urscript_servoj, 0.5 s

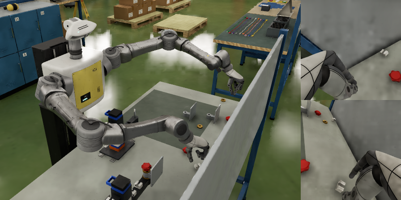R joints 78 39 -74 85 71 -48 24, 771 -26 73, 2 2 -100, 72 69 3, 22, tips 14 24 135, 16 78 136, 7 47 80, -11 43 71. L joints 81 79 -91 77 86 -42 31, 754 576 131, 0 0 -100, -99 -16 0, 0, tips 17 -40 133, 20 -53 135, 7 -47 74, -11 -45 66. Torso joints 625. Base. Camera 1090 -985 940, -44 75 -50, 86 52 1
servoj([1.3532, 0.6753, -1.3000, 1.4823, 1.2398, -0.8335, 0.4105]) # right
rq_move(201) # right
set_thumb([0.014, 0.024, 0.135]) # right
set_index([0.016, 0.078, 0.136]) # right
set_middle([0.007, 0.047, 0.080]) # right
set_ring([-0.011, 0.043, 0.071]) # right
servoj([1.4070, 1.3722, -1.5871, 1.3384, 1.5061, -0.7352, 0.5396]) # left
rq_move(255) # left
set_thumb([0.017, -0.040, 0.133]) # left
set_index([0.020, -0.053, 0.135]) # left
set_middle([0.007, -0.047, 0.074]) # left
set_ring([-0.011, -0.045, 0.066]) # left
set_torso([0.625])
set_base([0.000, 0.000, 0.0000])

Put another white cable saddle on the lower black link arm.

servoj([1.3463, 0.6267, -1.3096, 1.4162, 1.2509, -0.8195, 0.3606]) # right
set_middle([0.007, 0.047, 0.081]) # right
servoj([1.4071, 1.3719, -1.5867, 1.3374, 1.5079, -0.7359, 0.5378]) # left
set_thumb([0.018, -0.044, 0.132]) # left
set_index([0.020, -0.056, 0.135]) # left
set_middle([0.007, -0.047, 0.075]) # left
set_base([0.000, 0.000, -0.0001])
